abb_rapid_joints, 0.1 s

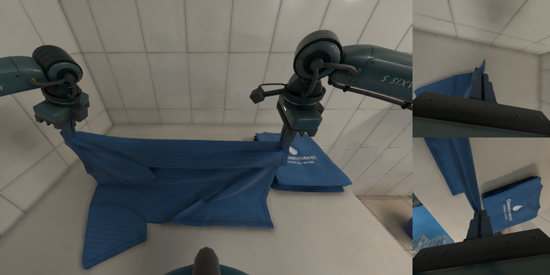R joints 109 47 -87 113 -83 104 -20, 424 -207 1064, 15 -13 -98, 98 -8 16, 4. L joints 118 58 -108 99 -102 105 -60, 482 410 1059, 13 48 -87, 99 -9 9, 3. Torso joints 358. Base. Head 0 36. Camera 117 0 1302, 81 0 -59, 0 -100 0
T_ROB_R: MoveAbsJ [108.8,47.4,-86.9,112.6,-82.7,103.8,-19.8], vmax, fine, tool0;
T_ROB_R: g_MoveTo 3.7;
T_ROB_L: MoveAbsJ [118.3,58.3,-108.0,98.8,-102.5,105.1,-59.9], vmax, fine, tool0;
T_ROB_L: g_MoveTo 3.3;
Set_torso [358.5];
Set_base [0.0,0.0,0.0];
Set_head [0.1,36.0];

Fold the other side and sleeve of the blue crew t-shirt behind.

T_ROB_R: MoveAbsJ [111.3,47.7,-88.1,113.5,-80.7,104.1,-19.3], vmax, fine, tool0;
T_ROB_R: g_MoveTo 0.0;
T_ROB_L: MoveAbsJ [119.4,58.5,-107.8,99.6,-101.9,107.0,-59.9], vmax, fine, tool0;
T_ROB_L: g_MoveTo 1.0;
Set_head [0.2,36.1];
